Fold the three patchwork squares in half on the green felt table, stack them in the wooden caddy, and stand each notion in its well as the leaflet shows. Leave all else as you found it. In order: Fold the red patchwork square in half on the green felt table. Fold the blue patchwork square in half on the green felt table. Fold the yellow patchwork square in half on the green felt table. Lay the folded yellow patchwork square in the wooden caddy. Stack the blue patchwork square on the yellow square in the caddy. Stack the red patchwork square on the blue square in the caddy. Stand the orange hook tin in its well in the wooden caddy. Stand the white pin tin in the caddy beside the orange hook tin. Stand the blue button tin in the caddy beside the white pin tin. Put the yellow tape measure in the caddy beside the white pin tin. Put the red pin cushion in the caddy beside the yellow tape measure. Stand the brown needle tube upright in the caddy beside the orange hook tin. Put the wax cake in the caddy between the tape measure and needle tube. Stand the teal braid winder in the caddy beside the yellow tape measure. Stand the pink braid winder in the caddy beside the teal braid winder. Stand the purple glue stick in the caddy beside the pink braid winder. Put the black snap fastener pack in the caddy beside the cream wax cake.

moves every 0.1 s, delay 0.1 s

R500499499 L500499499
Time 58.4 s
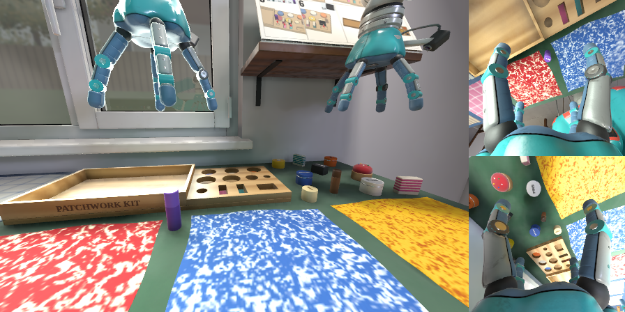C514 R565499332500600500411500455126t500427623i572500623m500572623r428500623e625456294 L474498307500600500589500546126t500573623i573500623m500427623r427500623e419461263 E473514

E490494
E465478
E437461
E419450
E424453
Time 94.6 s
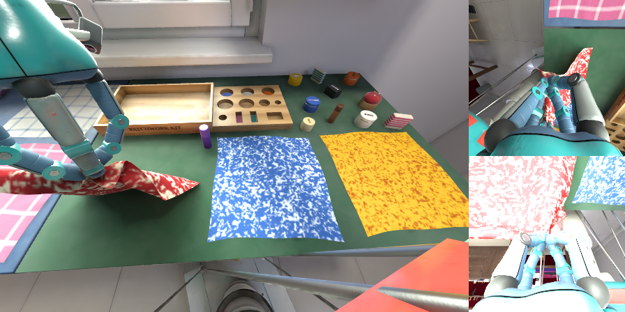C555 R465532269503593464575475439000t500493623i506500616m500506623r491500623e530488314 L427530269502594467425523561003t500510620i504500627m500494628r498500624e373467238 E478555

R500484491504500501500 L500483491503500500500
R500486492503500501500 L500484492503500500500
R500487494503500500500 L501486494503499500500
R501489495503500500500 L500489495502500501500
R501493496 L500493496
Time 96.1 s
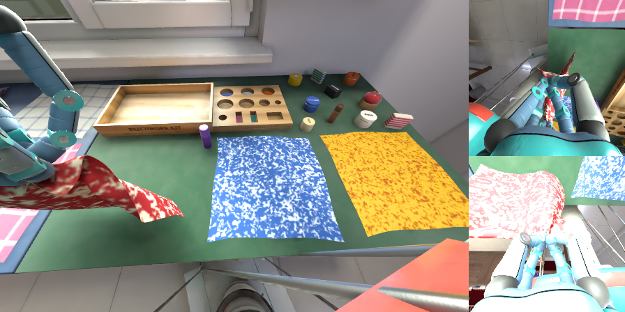C555 R465523264502596472576480438000t500493623i506500616m500506623r491500623e526481314 L427520264502597474424518563003t500510620i504500627m500494628r498500624e370461233 E478555

hold
hold
hold
hold
hold
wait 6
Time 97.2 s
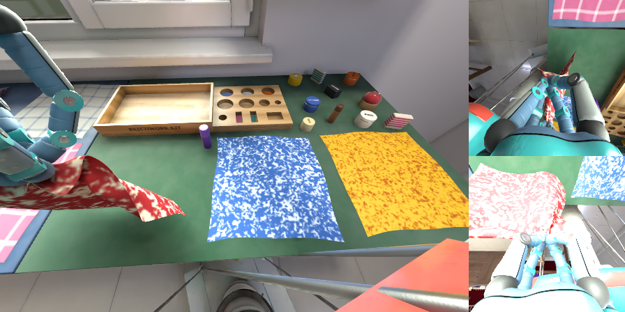C555 R465523264502596472576480438000t500493623i506500616m500506623r491500623e526481314 L427520264502597474424518563003t500510620i504500627m500494628r498500624e370461233 E478555

hold
hold
hold
hold
hold
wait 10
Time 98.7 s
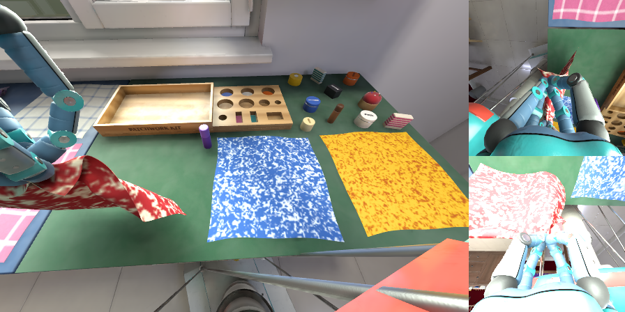C555 R465523264502596472576480438000t500493623i506500616m500506623r491500623e526481314 L427520264502597474424518563003t500510620i504500627m500494628r498500624e370461233 E478555

hold
R500500500
R500503500501500500500 L500503499
R500507501 L500507500501500500500
R500510502502500500500 L501510501502500500500
R500511504 L501511503
R500511506502500500500 L500512505502500500500
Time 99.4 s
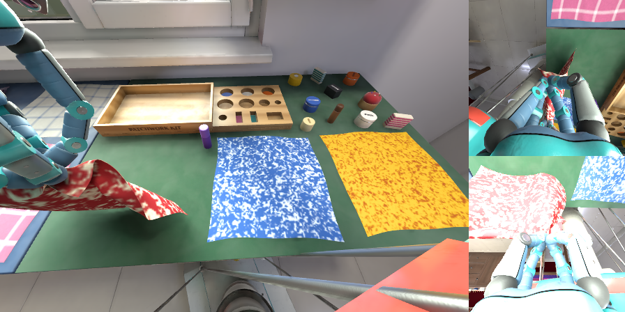C555 R465526265502596473576481438000t500493623i506500616m500506623r491500623e526482314 L427523264502597476424517563003t500510620i504500627m500494628r498500624e370463233 E478555

R500511508502500500500 L499512507
R500511510502500500500 L499512509502500500500
R500512512503500500500 L500512510503500500500
R499511513503500501500 L500511512503500501500
R499511514502500501500 L499511513502500501500
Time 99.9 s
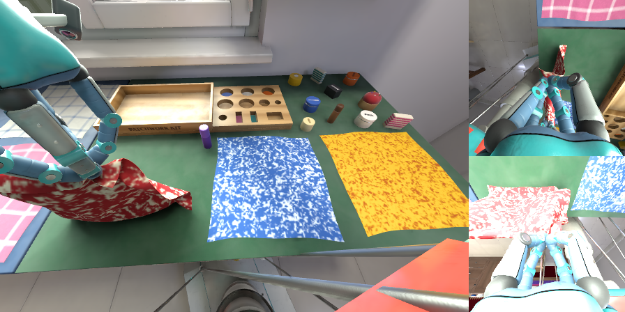C555 R464533270502597477576483437000t500493623i506500616m500506623r491500622e528484314 L427531269502598479424515564003t500510620i504500627m500494628r498500624e371467234 E478555

R500511515502500500500 L499511513502500500500
R500511516503500500500 L499511514503500500500
R499510515503500500500 L499511514503500500500
R499510514503500500500 L500511514503500500500
R500511515 L500511514
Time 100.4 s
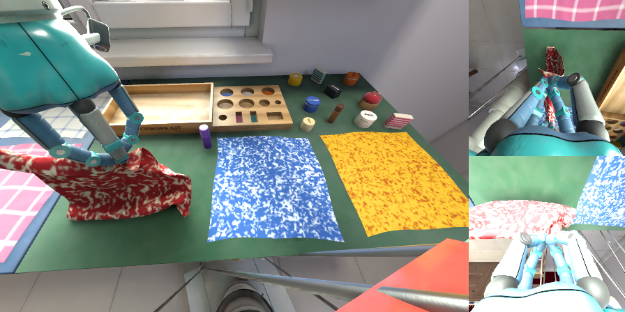C555 R464540278502598481576486436000t500493623i506500616m500506623r491500622e530486315 L426537277501599483424512564003t500510620i504500627m500494628r498500624e373471238 E478555

R500511515502500501500 L499511514502500501500e505504507
R499511514503501501500 L499511513503500501500e505503507
R500510513503500500500 L500510512503500500500
R500510512502500500500 L500510511502500500500
R499509511502500500500 L499509510502500500500
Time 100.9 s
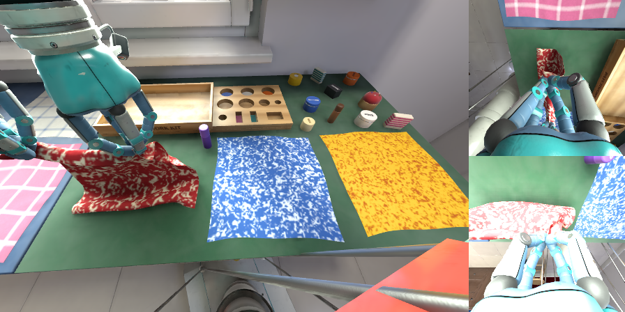C555 R463547287501599485576489436000t500493623i506500616m500506623r491500622e531487315 L426544285501599487424509565003t500510620i504500627m500494628r498500624e376474241 E478555

R500509510502500500500 L500509509502500500500
R500508508502500500500 L500508508502500500500
R500507507502500500500 L499507507502500500500
R500506506 L500506506502500500500
R500503503 L500503503
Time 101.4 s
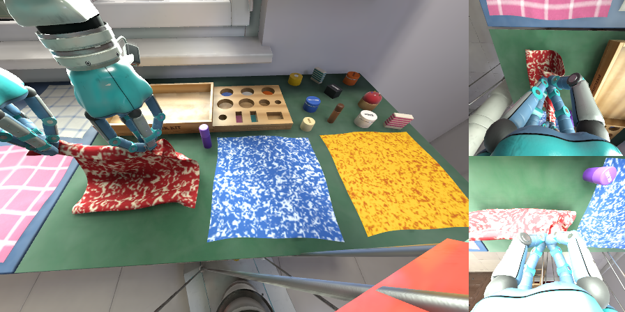C555 R463552292501599488576491435000t500493623i506500616m500506623r491500622e531488315 L425549290501600490424507565003t500510620i504500627m500494628r498500624e378477243 E478555

hold
hold
hold
hold
hold
hold
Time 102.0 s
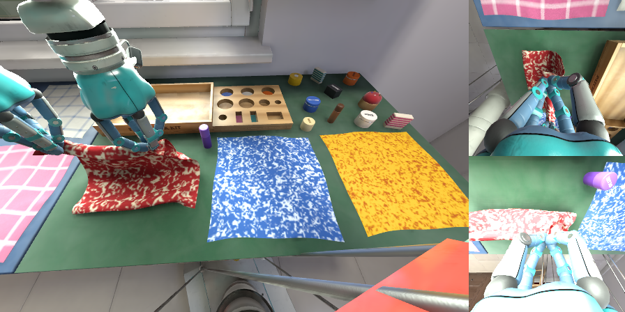C555 R463554293501599488576492435000t500493623i506500616m500506623r491500622e531489315 L425551291501600491424507565003t500510620i504500627m500494628r498500624e378478243 E478555

hold
hold
hold
hold
hold
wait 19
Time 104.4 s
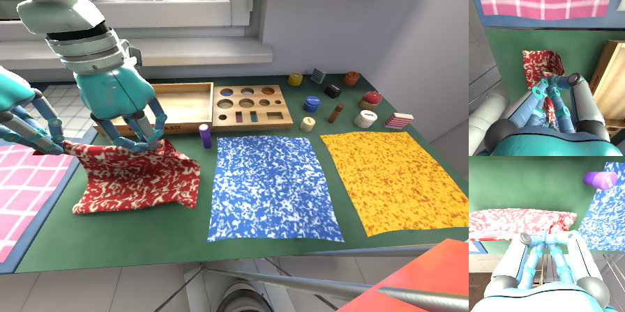C555 R463553293501599488576492435000t500493623i506500616m500506623r491500622e531489315 L425551291501600491424507565003t500510620i504500627m500494628r498500624e378478243 E478555

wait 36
R499499503 L500498502
R498498506 L499498506
R498498508 L498499509
R498498509 L497499510
R497498511 L497498510
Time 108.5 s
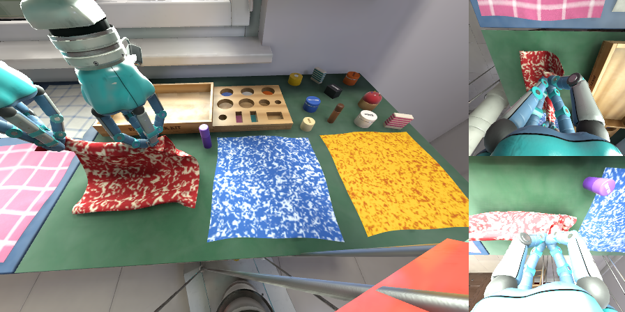C555 R462553295501599488576492435000t500493623i506500616m500506623r491500622e531488315 L424551294501600491424506565003t500510620i504500627m500494628r498500624e379478245 E478555

R497498512 L497498511
R497499512 L496499512
R497499511 L496499512
R497498510 L497499511
R497498510 L498498510
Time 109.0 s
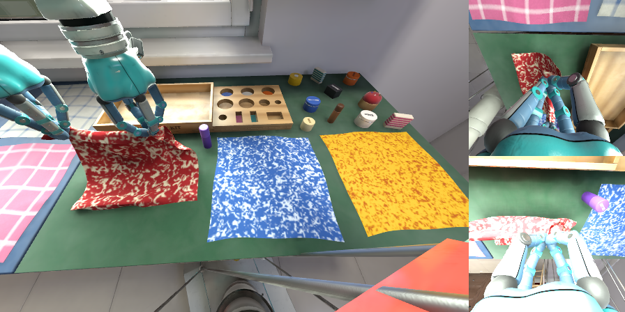C555 R460554302501599488576492435000t500493623i506500616m500506623r491500622e530487314 L422551300501600491424507565003t500510620i504500627m500494628r498500624e381478248 E478555

R497498508 L498498508
R498498506 L498499507
R499499504
R500499501
hold
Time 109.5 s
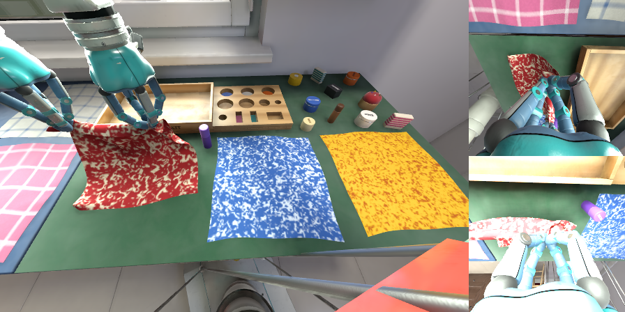C555 R459553307501599488576492435000t500493623i506500616m500506623r491500622e529487314 L421551305501600491424507565003t500510620i504500627m500494628r498500624e383478250 E478555

hold
hold
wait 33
L500498502
R500499500 L499498505
R500500501 L499498508
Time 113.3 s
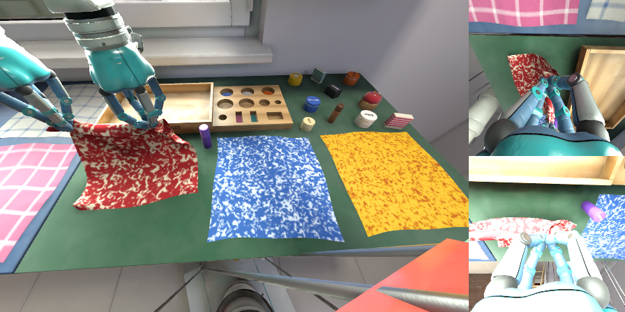C555 R459553307501599489576492435000t500493623i506500616m500506623r491500622e529487314 L421551305501600491424506565003t500510620i504500627m500494628r498500624e383478250 E478555

L499499509
R501501500 L499499510
L499498509
R500500500 L499498508
R500500500 L499499506
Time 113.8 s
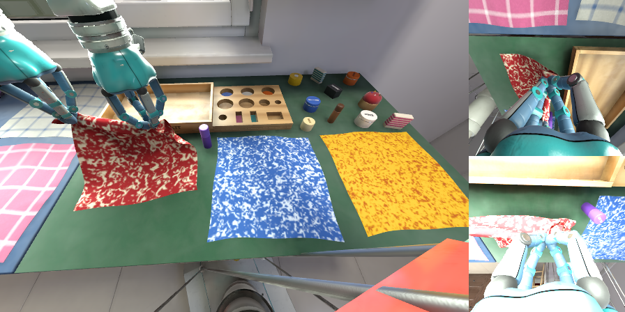C555 R459554307501599489576492435000t500493623i506500616m500506623r491500622e529487314 L420551310501600491424507565003t500510620i504500627m500494628r498500624e386479253 E478555

R501502498 L500502501
R502504497501500500500 L502505496
R502505496 L502507493501500501500
R502506495501500500500 L502508492
R502507494502500500500 L503510491501500500500
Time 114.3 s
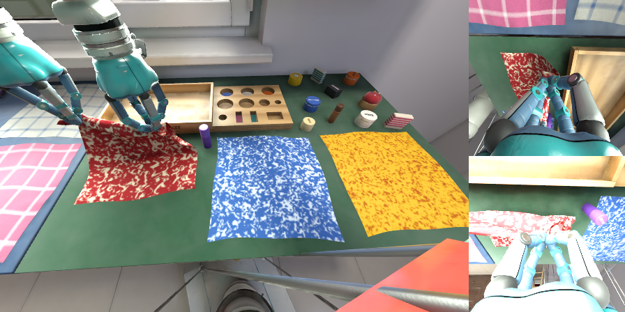C555 R459556307501599489576492435000t500493623i506500616m500506623r491500622e529488313 L420553311500600492424506565003t500510620i504500627m500494628r498500624e387480253 E478555

R502507493 L503511489502500500500
R503507492501500501500 L503511487
R503508490501500501500 L503510486501500500500
R503508490502500500500 L504510485501500500500
R503508489 L504510483501500500500
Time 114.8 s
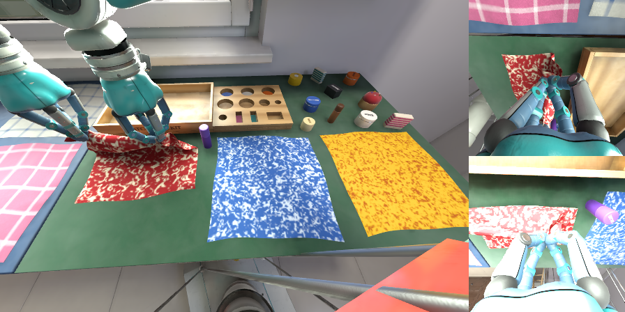C555 R460561303500600491576494435000t500493623i505500616m500506623r491500622e530491313 L422559305500600494424504565003t500510620i504500627m500494628r498500624e385483250 E478555

R503508489501500500500 L503510482501500500500
R503507489502500500500 L504509483502500500500
R503507488 L504509482
R502507488501500501500 L503508482501500500500
R502506488501500501500 L503508482501500500500
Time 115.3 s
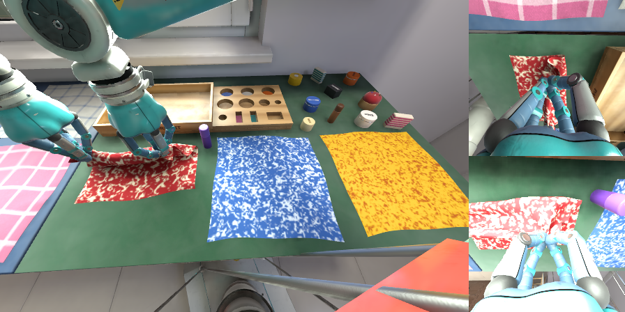C555 R462566297501600494576496435000t500493623i505500616m500506623r491500622e530494311 L424565296500600496424502565003t500510620i504500627m500494628r498500624e381486244 E478555

R502506489502500500500e500508495 L503507483
R502506490 L503506484501500500500
R502505490501500500500 L503506485502500500500
R502504491501500500500 L502506487
R501504492501500500500 L501505488
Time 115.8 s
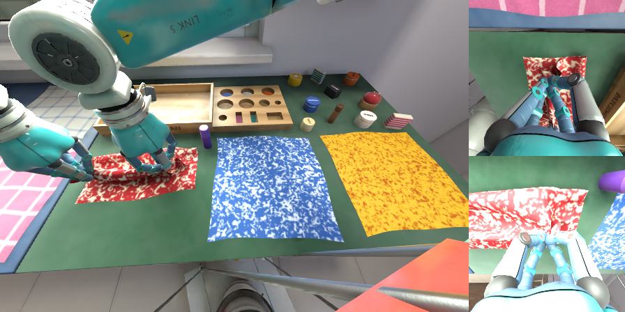C555 R463570292500600496576497434000t500493623i505500616m500506623r491500622e530497310 L425570287500600499424501565003t500510620i504500627m500494628r498500624e379489239 E478555

R501504493501500500500 L502504490501500500500
R501503494501500500500 L501503492
L501501495
hold
hold
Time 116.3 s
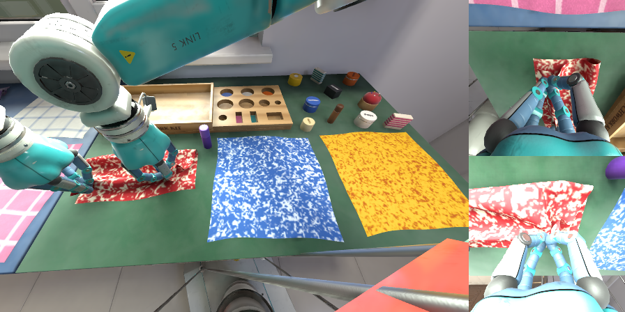C555 R463572288500600497576498434000t500493623i505500616m500506623r491500622e530499308 L426573283500600500424500565003t500510620i504500627m500494628r498500624e377490237 E478555

hold
R501499498 L500499497
R502500496 L501500495
R502501495 L501501494
R501501495 L501502494
R501502494500499500500 L501503494
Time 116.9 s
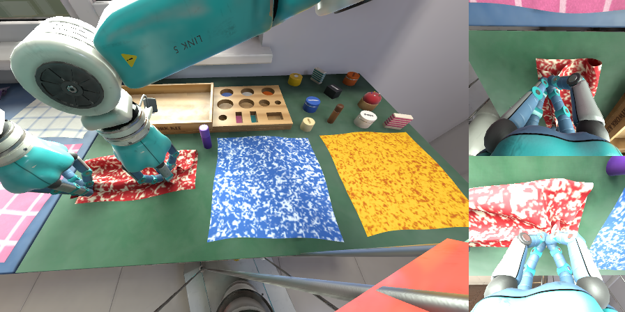C555 R464573287500600497575498434000t500493623i505500616m500506623r491500622e530499308 L426573281500600500424500565003t500510620i504500627m500494628r498500624e377491236 E478555

R501503495 L500503494
R501503497 L500503495
R501503498 L500503497
hold
L501500499
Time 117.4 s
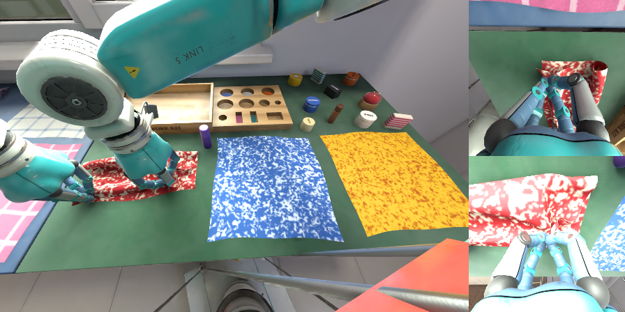C555 R464575286500600497576498435000t500493623i505500616m500506623r491500622e530500307 L426576279500600500424500565003t500510620i504500627m500494628r498500624e377492235 E478555

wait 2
Rr539500456 Li449500442m500553441
Rt500524479i481500483m500465465r532500468 Lt500481485i456500457m500546456r533500463
Rt500501495i503500500m500490489r507500491 Lt500502498i476500480m500526479r510500487
Rt500476501i526500507m500522500r479500500 Lt500522503i502500493m500500493r479500499
Rt500470501i532500508m500531500r472500501 Lt500526504i533500497m500471497r466500500
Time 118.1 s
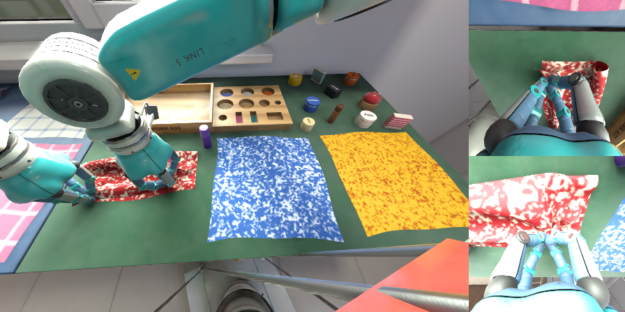C555 R464575285500600497576498435001t500492620i506500615m500507622r490500621e530500307 L426576279500600500424500565005t500512619i504500626m500494627r496500622e377492235 E478555

Rt500469502i535500507m500536502r469500502 Lt500524503i537500496m500469497r466500501
Rt500486500i517500502m500520501r483500501 Lt500511501i529500500m500473499r478500501
Rt500497500i505500500m500507500r494500500 Lt500503500r491500500
Ri498500500r501500501 Lt500499500i504500500r498500500
Li501500500
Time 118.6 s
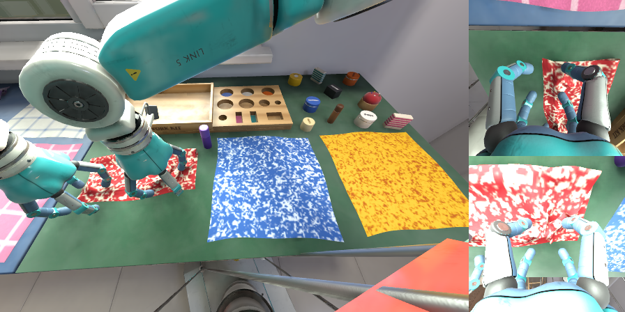C555 R464575285500600497576498435062t500462623i538500623m500538623r462500623e530500307 L426576279500600500424500565059t500538623i536500623m500465623r463500623e377492235 E478555

Rt500501500r501500500
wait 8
R500496499 L500496500
R500493499 L500492500
R501490499 L500489499
R501488499 L500488499e497491502
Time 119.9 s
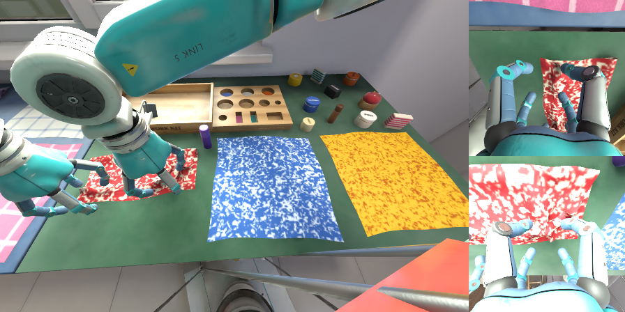C555 R464573285500600497576498435061t500463623i537500623m500537623r463500623e530500308 L426574279500600500424500565060t500536623i537500623m500463623r463500623e377491235 E478555

R500486500 L501486499
R500484500 L501485500
R500484499 L500485499
R500484498 L500484499
R500485499 L501485500
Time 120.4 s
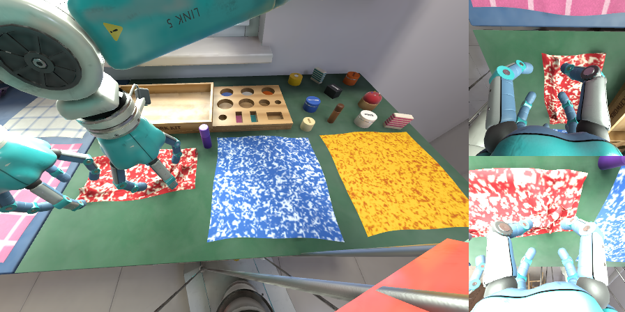C555 R464566285500600497576498435061t500463623i537500623m500537623r463500623e530496310 L426567279500600500424500565060t500536623i537500623m500463623r463500623e375487235 E478555

R501487500 L501486500
R500489500 L500488499
R500490499 L500490499
R500493498 L500494499
hold
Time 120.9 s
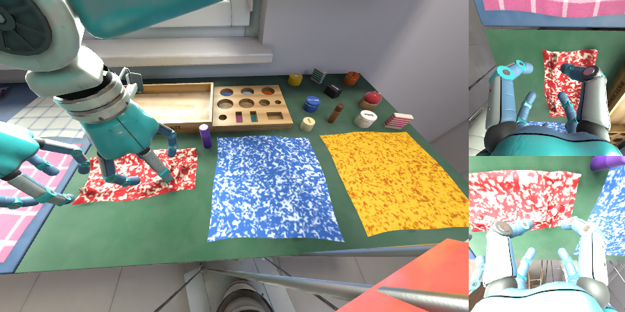C555 R464560285500600497576498435061t500463623i537500623m500537623r463500623e530493312 L426561279500600500424500565060t500536623i537500623m500463623r463500623e374483235 E478555

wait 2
R501500500t500506500i493500499m500494500r506500500
R501502501t500511500i488500499m500489500r512500500
R501503501t500511500i488500500m500489500
R500504501t500511500i489500500m500489500r512500500
R500505501t500510500i490500500m500489500r510500500
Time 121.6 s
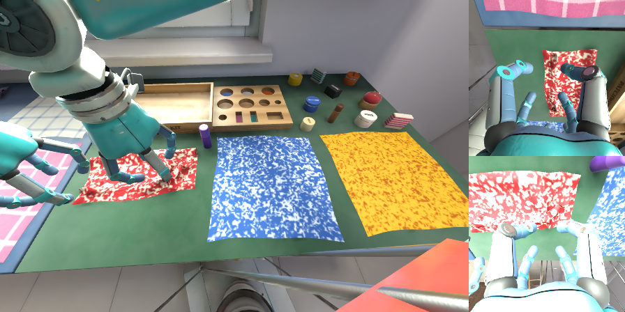C555 R464561286500600497576498435043t500472623i528500623m500529623r472500623e530493312 L426561279500600500424500565060t500536623i537500623m500463623r463500623e374483235 E478555

R500505501t500507497i490500496m500490496r511500496
R500505501t500501500i499500500m500499500r501500500
R501505501t500503499i495500498m500495498r505500498
R501506501t500516493i479500488m500479489r521500488
R501506501t500501501i500500501m500498501r500500501
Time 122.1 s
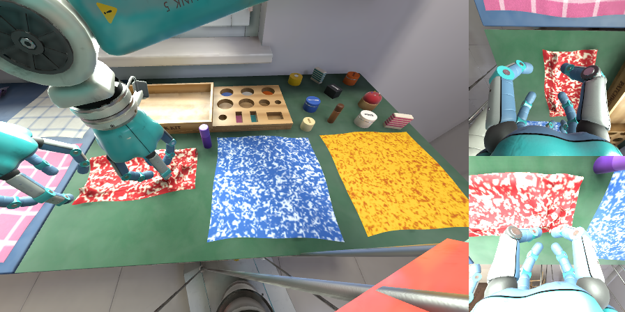C555 R464564286500600497576498435025t500481622i518500622m500520622r482500622e530495311 L426561279500600500424500565060t500536623i537500623m500463623r463500623e374483235 E478555

R500505500t500508496i487500494m500487494r513500494
R500504500t500492504i511500506m500509506r489500506
R500504499r492500504
Rt500493504i510500505
R501500499
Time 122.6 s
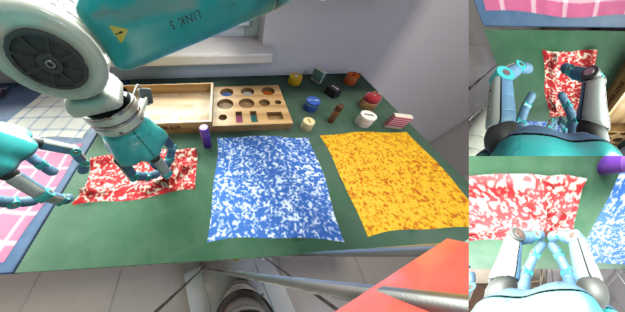C555 R464568287500600497576498435015t500485621i513500621m500513621r487500621e530497310 L426561279500600500424500565060t500536623i537500623m500463623r463500623e374483235 E478555

R501500500
Rm500501500
R500500499
R500500499
R500500499
